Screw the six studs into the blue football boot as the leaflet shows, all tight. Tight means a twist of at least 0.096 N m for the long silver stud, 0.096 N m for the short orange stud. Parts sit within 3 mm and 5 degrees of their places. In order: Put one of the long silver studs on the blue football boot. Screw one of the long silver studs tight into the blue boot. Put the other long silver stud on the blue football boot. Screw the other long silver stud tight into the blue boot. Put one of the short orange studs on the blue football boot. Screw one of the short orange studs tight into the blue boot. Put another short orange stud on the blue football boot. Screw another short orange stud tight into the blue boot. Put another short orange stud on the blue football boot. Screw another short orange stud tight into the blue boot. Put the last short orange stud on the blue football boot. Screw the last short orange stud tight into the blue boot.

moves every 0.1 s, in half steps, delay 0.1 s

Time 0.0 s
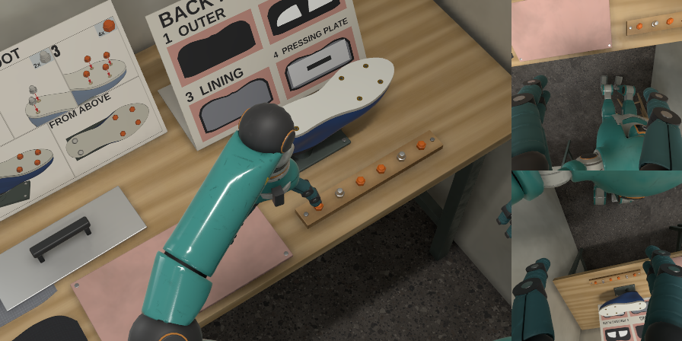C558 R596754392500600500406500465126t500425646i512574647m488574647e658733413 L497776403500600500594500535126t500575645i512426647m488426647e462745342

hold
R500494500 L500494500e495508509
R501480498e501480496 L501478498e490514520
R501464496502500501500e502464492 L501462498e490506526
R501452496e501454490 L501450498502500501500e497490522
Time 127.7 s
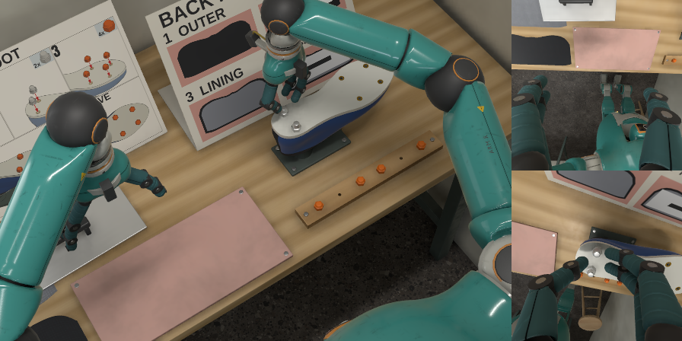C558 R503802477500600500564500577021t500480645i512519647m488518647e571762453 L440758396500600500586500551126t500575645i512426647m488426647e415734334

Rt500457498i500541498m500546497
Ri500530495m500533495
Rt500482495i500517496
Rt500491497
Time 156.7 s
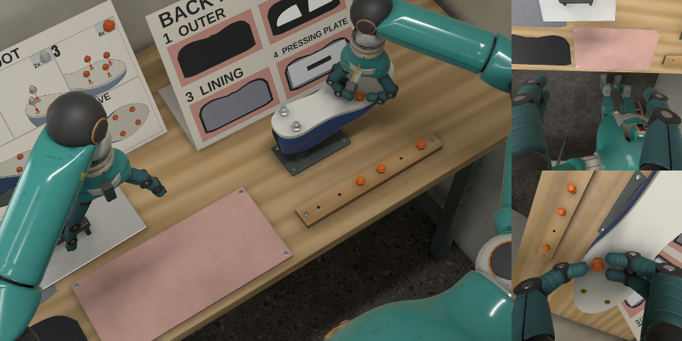C558 R539813485500600500404500527021t500480629i512518631m488518631e606766452 L440758395500600500586500551126t500575645i512426647m488426647e415734334

R499500502500386500500
R500500500500384500500
R500500500502384501500
R500502500502384501500e500498500
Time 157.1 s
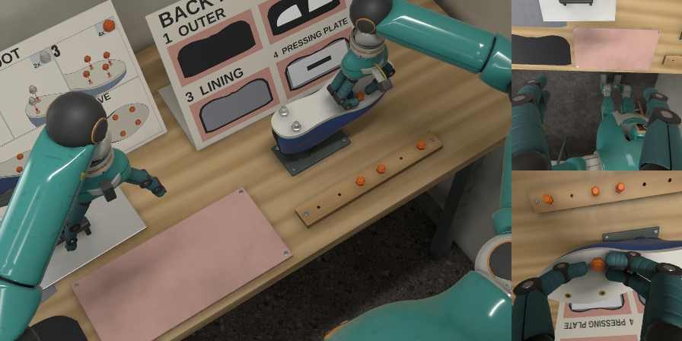C558 R539813485500600500417500445021t500480629i512518631m488518631e606766452 L440757395500600500586500551126t500575645i512426647m488426647e415734334

R499500502500382500500
R497498501500384500500
R498502499501384498500
R498500499502384501500e500498500
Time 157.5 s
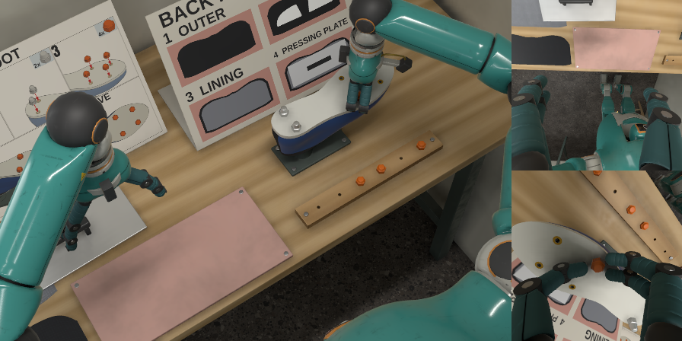C558 R539813485500600500489500401021t500480629i512518631m488518631e606767452 L440758396500600500586500551126t500575645i512426647m488426647e415734334

R500500500500392500500
R500498500500432500500
R500500500500476500500
R500500500
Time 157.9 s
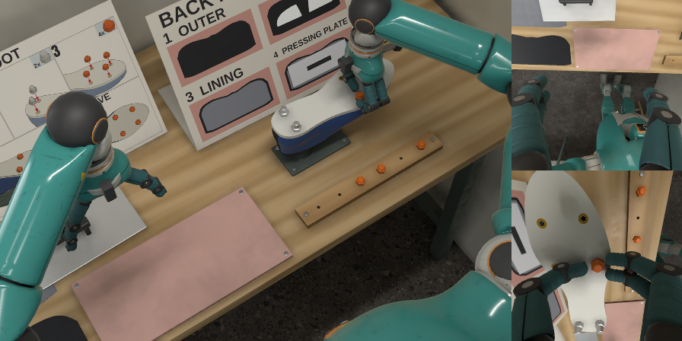C558 R539813485500600500550500413021t500480629i512518631m488518631e605767452 L440758396500600500586500551126t500575645i512426647m488426647e415734334

hold
R500500500500500500500t500505500i500496500m500496500
R500500500500498500500t500506500i500495500m500495500
Ri500495500m500495500
Rt500504500i500495500m500495500
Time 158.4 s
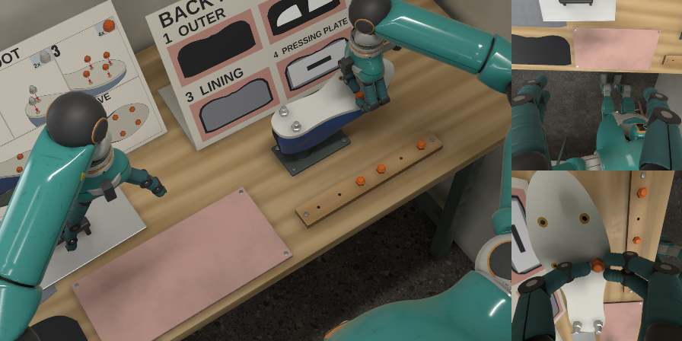C558 R539813485500600500550500414014t500484630i512516631m488515631e605767452 L440758396500600500586500551126t500575645i512426647m488426647e415734334

Rt500501500i500495500m500495500
Rt500498500i500495500m500499500
R500502500500502500500i500495500
R499502502500504500500t500501499i500499499m500498499
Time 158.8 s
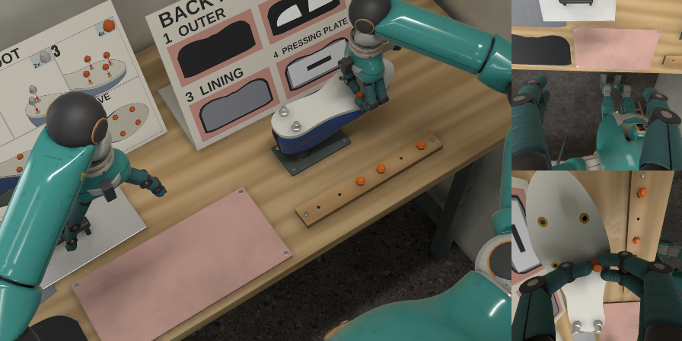C558 R539813485500600500550500414009t500485630i512510631m488512631e605767452 L440758395500600500586500551126t500575645i512426647m488426647e415734334

R499500502500506500500t500503498i500498498m500497498
R499500502500510500500t500505498i500497498m500495498
R499500502500522500500t500505497i500496497m500494497
R499500502500558500500t500504498
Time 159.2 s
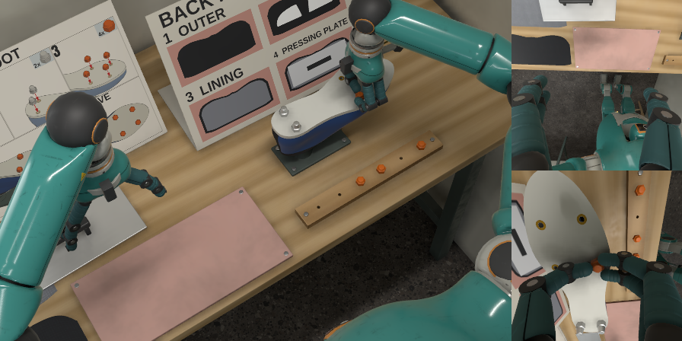C558 R539813485500600500546500411007t500486629i512510631m488512631e605767452 L440758395500600500586500551126t500575645i512426647m488426647e415734334

R500500500500596500500t500504498
R500500500500614500500e503494499
R499500502500616500500
R499500502500616500500
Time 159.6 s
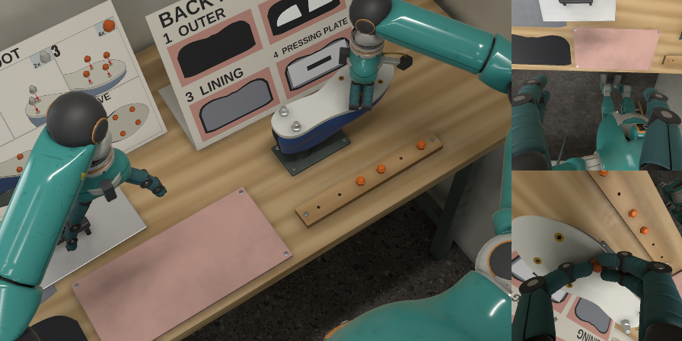C558 R539813485500600500487500401007t500487629i512510631m488512631e606767452 L440758396500600500586500551126t500575645i512426647m488426647e415734334

R499500502500616500500
R499500502500616500500e503496499
R499500502500616500500
R499500502500616500500
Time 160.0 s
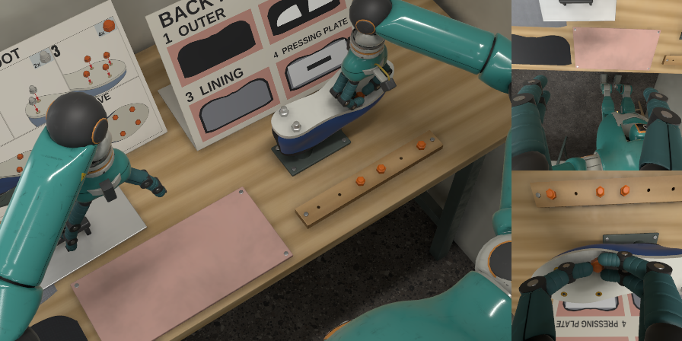C558 R539813485500600500411500455007t500487629i512510631m488512631e606766452 L440758395500600500586500551126t500575645i512426647m488426647e415734334

R499500502500616500500
R499500502500616500500e501490498
R499500502500616500500
R501500503500616500500
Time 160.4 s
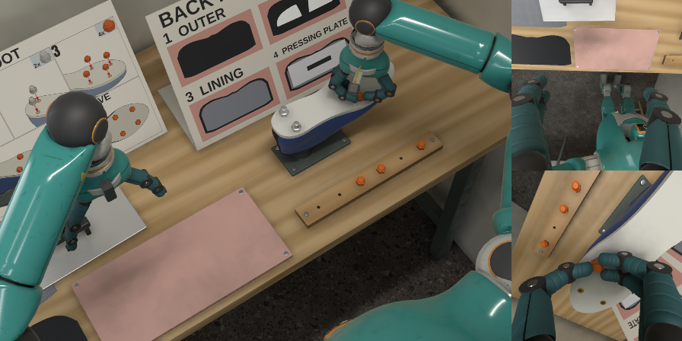C558 R539813485500600500404500530007t500486629i512510631m488512631e606765452 L440757395500600500586500551126t500575645i512426647m488426647e415734334

R502500501499616502500
R502500501500616500500
R500500500500616500500e500496500
R500500500500618500500
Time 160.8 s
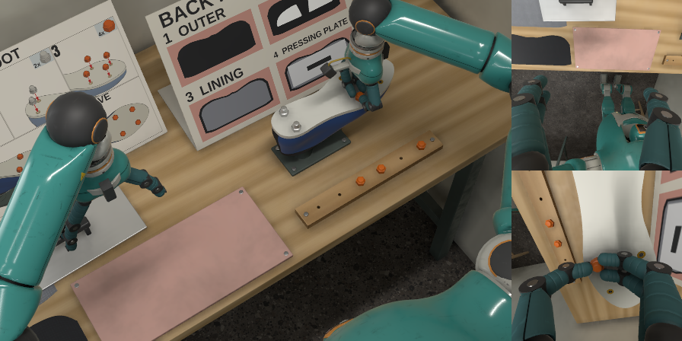C558 R539813485500600500460500592007t500486629i512510631m488511631e606765452 L440758396500600500586500551126t500575645i512426647m488426647e415734334

R500500500499616502500
R500500500499616502500e500494500
R500500500500616500500
R500500500498616499500
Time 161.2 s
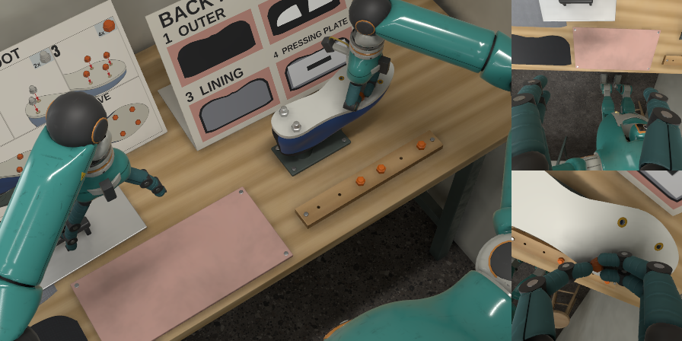C558 R539813485500600500554500584007t500486629i512510631m488511631e606764452 L440758396500600500586500551126t500575645i512426647m488426647e415734334

R500500500498616499500
R500500500500616500500e503496499
R500500500500608500500
R500500500500566500500
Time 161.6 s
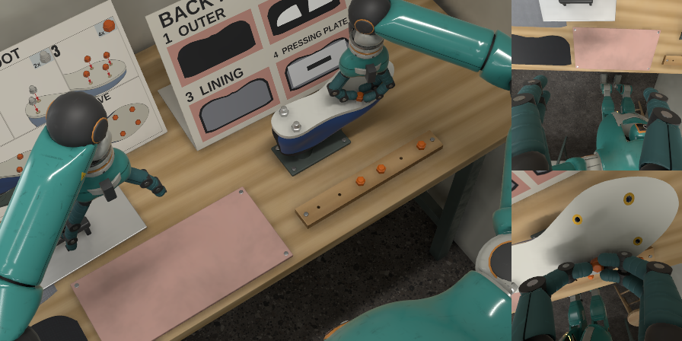C558 R539813485500600500599500513007t500486629i512510631m488511631e606764452 L440758396500600500586500551126t500575645i512426647m488426647e415734334

R500500500500524500500
Rt500504499i500496498
Rt500503499i500497498m500495497
Rt500502499i500498499m500496498
R500500500500498500500t500501500i500499500m500499500
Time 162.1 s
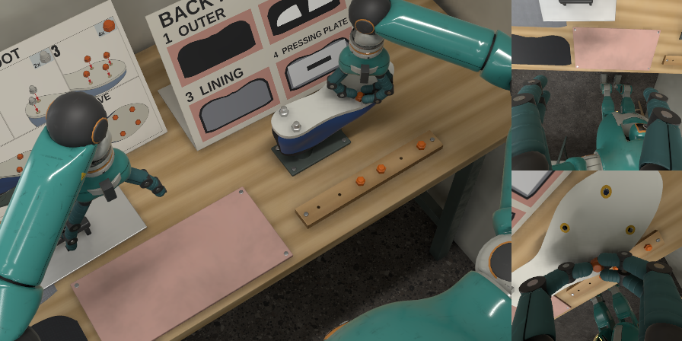C558 R539813485500600500600500493007t500486629i512510631m488511631e606764452 L440757396500600500586500551126t500575645i512426647m488426647e415735334

R500500500500496500500t500499500i500501500m500501500
R500502500500492500500t500498500i500502500m500502500
R500502500500480500500t500496500i500504500m500504500
R500500500500444500500t500495500i500505500m500505500
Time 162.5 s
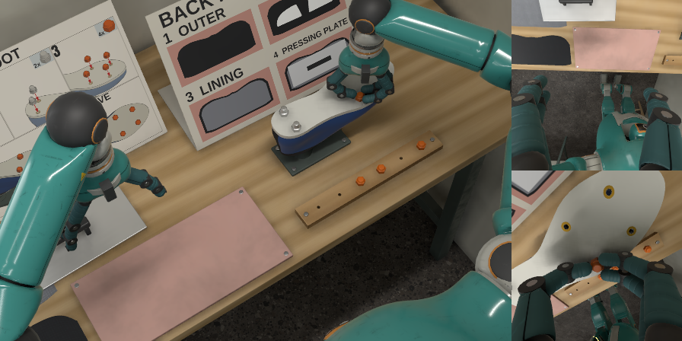C558 R539813485500600500600500498009t500485629i512511631m488512631e606764452 L440758395500600500586500551126t500575645i512426647m488426647e415735334

R500500500500406500500i500507500m500506500e498494499
R500500500502388501500
R500500500502384501500m500502500
R501502498500384500500
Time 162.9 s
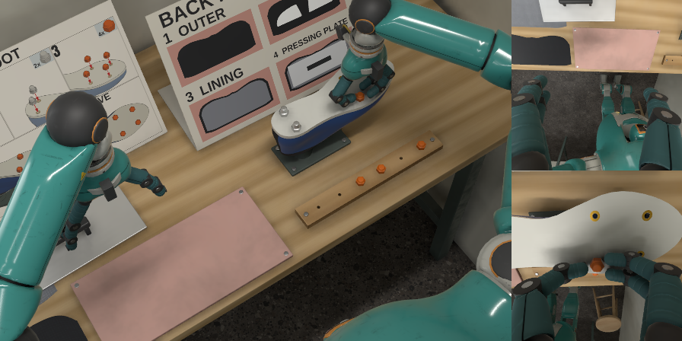C558 R539813485500600500578500563020t500481629i512518631m488518631e606763452 L440757395500600500586500551126t500575645i512426647m488426647e415734334

R500498500500382500500
R502500501500384500500
R503500499500384500500e500496500
R500500500500384500500
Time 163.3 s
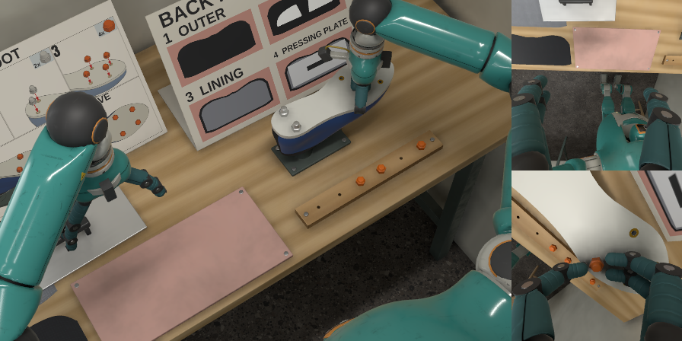C558 R539813485500600500512500599021t500480629i512518631m488518631e606765452 L440758396500600500586500551126t500575645i512426647m488426647e415734334

R500498500502384501500
R500500500500384500500
R502500501500384500500
R501502503500384500500e497500501
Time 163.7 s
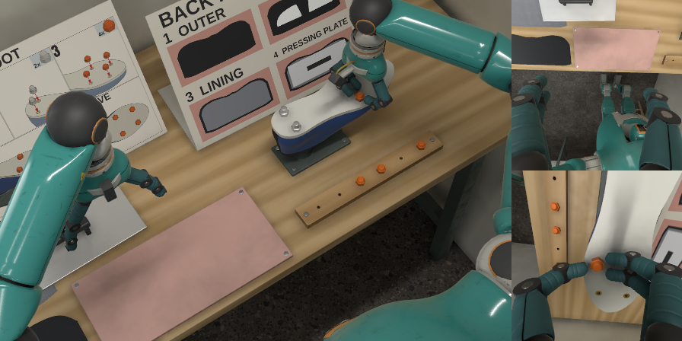C558 R539813485500600500432500573021t500480629i512518631m488518631e606765452 L440758396500600500586500551126t500575645i512426647m488426647e415734334

R502500501500384500500
R500498500500384500500
R500500500502386501500
R499502502502386501500e500498500
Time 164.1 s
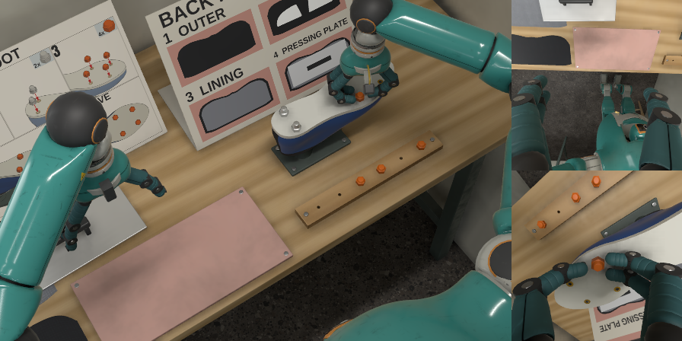C558 R539813485500600499400500495021t500480629i512518631m488518631e606766452 L440757395500600500586500551126t500575645i512426647m488426647e415734334

R499500502500384500500
R499498502501384498500
R498502499501384498500
R498500499500384500500
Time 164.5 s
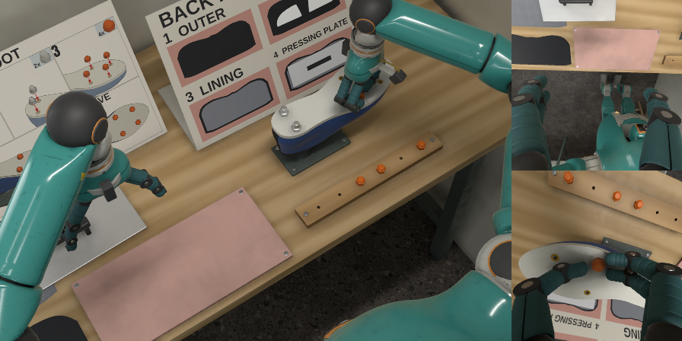C558 R539813485500600500448500414021t500480629i512518631m488518631e606766452 L440758396500600500586500551126t500575645i512426647m488426647e415734334

R498500499500384500500e500498500
R500500500500384500500
R500498500500392500500
R500500500500432500500
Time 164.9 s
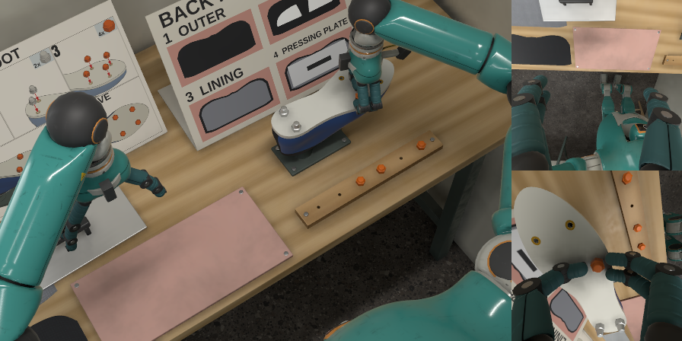C558 R539813485500600500532500405021t500480629i512518631m488518631e605767452 L440758395500600500586500551126t500575645i512426647m488426647e415734334

R500502500500476500500
hold
hold
R500498500t500506501i500495500m500494500
R498498499500502500500
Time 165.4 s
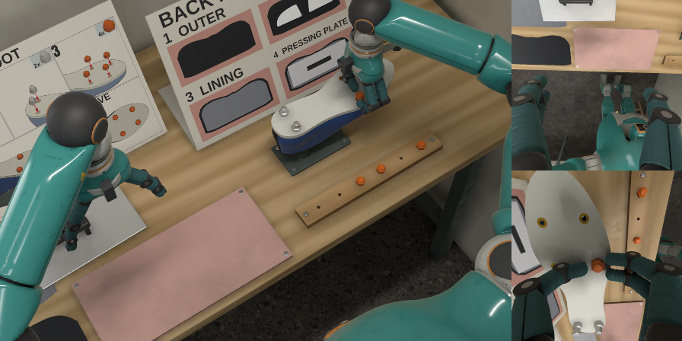C558 R539813485500600500550500413020t500481629i512518631m488518631e605767452 L440758396500600500586500551126t500575645i512426647m488426647e415734334

Rt500505500i500495499m500494499
R500500500500502500500t500503500i500495500m500494500
Rt500503500i500495500m500494500
R500500500500502500500t500498500i500495500m500495500
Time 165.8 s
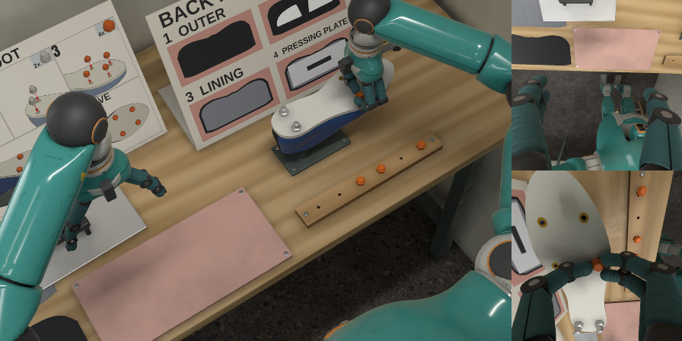C558 R539813485500600500549500413008t500486630i512512631m488511631e605767452 L440758396500600500586500551126t500575645i512426647m488426647e415734334

R500502500500504500500i500500499m500494499
R499502502500506500500t500502498i500498498m500498498
R499502502500510500500t500505498i500497498m500497497
R499502502500522500500t500506497i500495498m500496497
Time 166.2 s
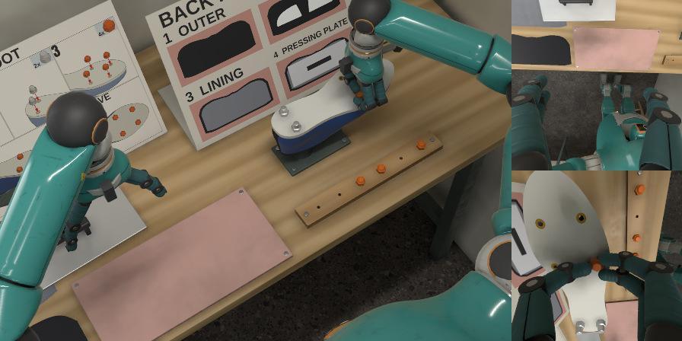C558 R539813485500600500546500411007t500486629i512511631m488509632e605767452 L440758395500600500586500551126t500575645i512426647m488426647e415734334

R501500503500560500500m500494497
R501500503500596500500e503494499
R501502503500612500500
R501502503500614500500
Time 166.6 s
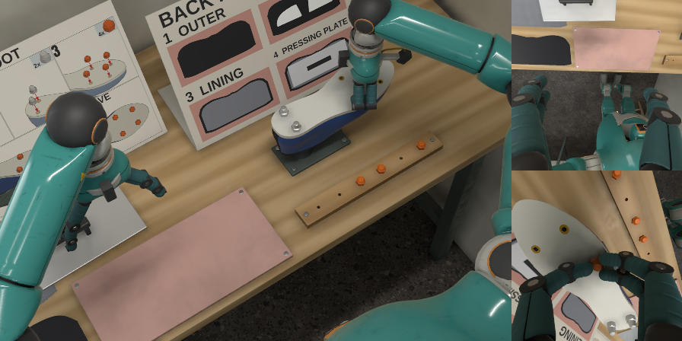C558 R539813485500600500496500400007t500487629i512511631m488510632e605767452 L440758395500600500586500551126t500575645i512426647m488426647e415734334

R502502501500616500500
R502502501500616500500e503494499
R500502500500616500500
R500502500500616500500
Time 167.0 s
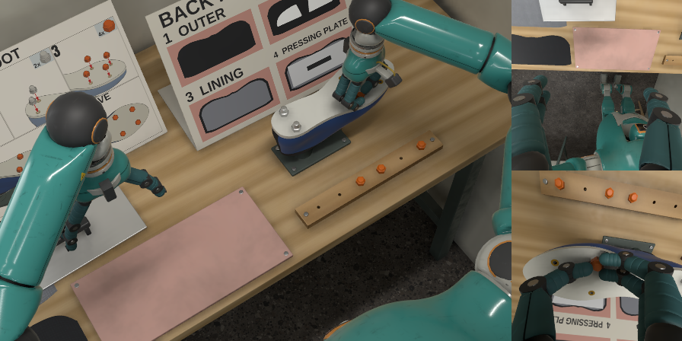C558 R539813485500600500421500439007t500486629i512511631m488510632e606766452 L440757395500600500586500551126t500575645i512426647m488426647e415734334

R500502500500614500500
R500500500500614500500e503496499
R500500500500616500500
R500500500499616502500
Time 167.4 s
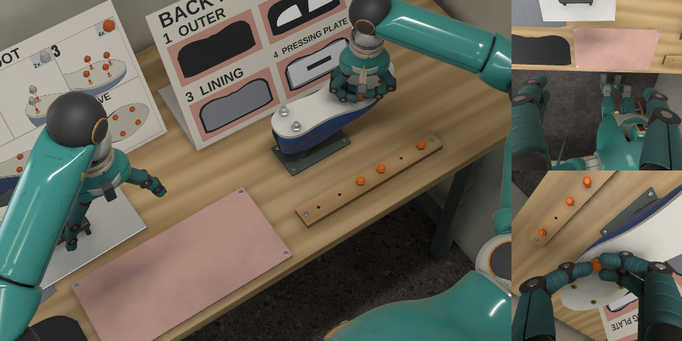C558 R539813485500600500400500510007t500486629i512511631m488510632e606766452 L440758396500600500586500551126t500575645i512426647m488426647e415734334

R500500500499616502500e503494499
R500500500500616500500
R498500499500616500500
R498500499500616500500
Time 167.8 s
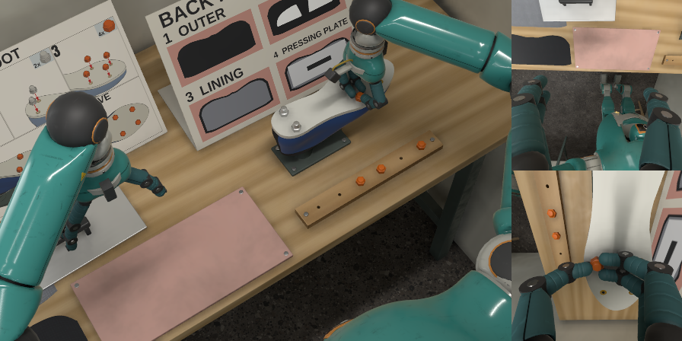C558 R539813485500600500453500588007t500486629i512511631m488509632e606765452 L440757395500600500586500551126t500575645i512426647m488426647e415734334

R498500499500616500500e500496500
R498500499500616500500
R498500499499614502500
R497500501499614502500e501492498
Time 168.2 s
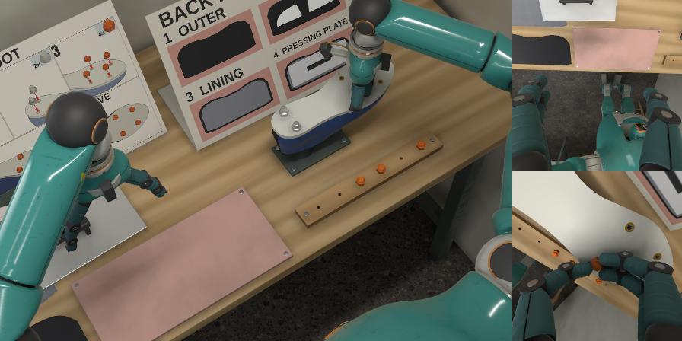C558 R539813485500600500537500593007t500486629i512511631m488509632e606765452 L440758395500600500586500551126t500575645i512426647m488426647e415735334

R497500501500616500500
R497500501500616500500t500505498i500495497
R497502501500616500500
R497502501500608500500
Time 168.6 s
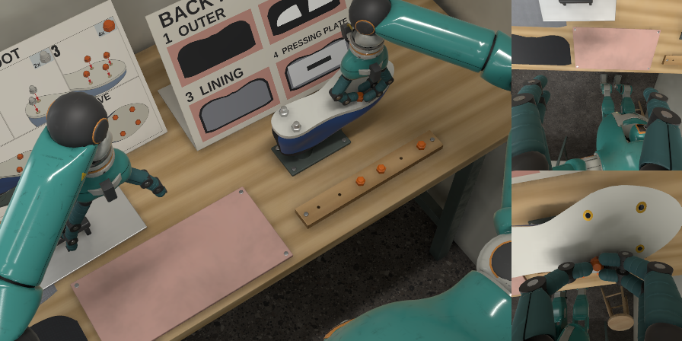C558 R539813485500600500595500532007t500486629i512511631m488510632e606764452 L440758395500600500586500551126t500575645i512426647m488426647e415734334

R499502502500568500500
hold
hold
hold
